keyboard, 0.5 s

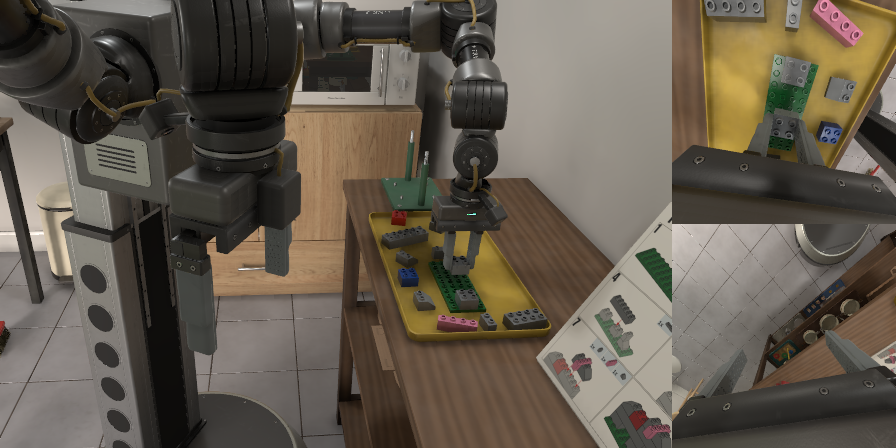R -66 281 412, 0 100 0, 38 0 92, 110. L 241 544 925, 0 100 0, -99 0 -10, 31. Base. Camera 603, 2 46 89, 100 -4 0

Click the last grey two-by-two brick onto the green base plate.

L> a1 f6 x31
